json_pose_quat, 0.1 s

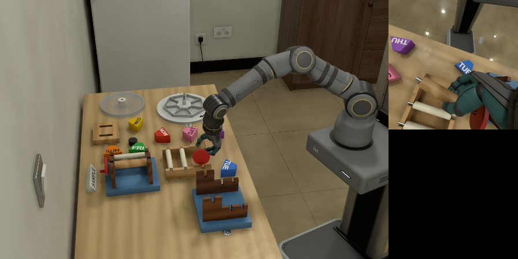R 552 -204 880, 41 -59 -70, -57 44 -70, 21, tips 13 23 104, 20 57 105, 5 56 106. Base. Camera 1210 994 1887, -38 -73 -56, -89 46 0
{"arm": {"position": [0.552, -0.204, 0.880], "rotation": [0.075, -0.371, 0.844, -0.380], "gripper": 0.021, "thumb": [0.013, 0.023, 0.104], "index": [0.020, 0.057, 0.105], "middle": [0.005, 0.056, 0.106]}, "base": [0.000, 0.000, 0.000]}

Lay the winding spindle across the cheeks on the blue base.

{"arm": {"position": [0.557, -0.192, 0.896], "rotation": [0.127, -0.273, 0.875, -0.378], "gripper": 0.007, "thumb": [0.014, 0.030, 0.102], "index": [0.019, 0.054, 0.105], "middle": [0.005, 0.053, 0.104]}}
